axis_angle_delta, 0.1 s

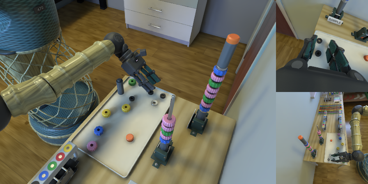R 761 7 70, 77 0 -64, 0 -100 0, 40. Camera 995 -513 663, -33 57 -75, 87 49 -2

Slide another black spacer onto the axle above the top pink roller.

position: 0.1 0.1 -0.9
